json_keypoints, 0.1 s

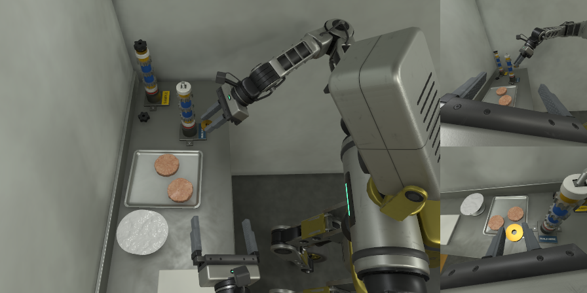R 446 -254 191, 69 28 -67, 37 -93 -1, 35. L 370 68 265, 25 -97 -7, -89 -20 -41, 110. Base. Camera 344 304 930, 6 -54 -84, -99 -11 0
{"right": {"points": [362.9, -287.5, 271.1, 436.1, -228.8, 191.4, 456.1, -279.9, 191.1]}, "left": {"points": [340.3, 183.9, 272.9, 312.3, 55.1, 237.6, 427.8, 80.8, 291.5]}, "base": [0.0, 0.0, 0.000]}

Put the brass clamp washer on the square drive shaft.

{"right": {"points": [374.6, -307.0, 313.5, 456.3, -263.9, 233.6, 466.7, -307.7, 233.4]}, "base": [-0.1, 0.0, 0.000]}
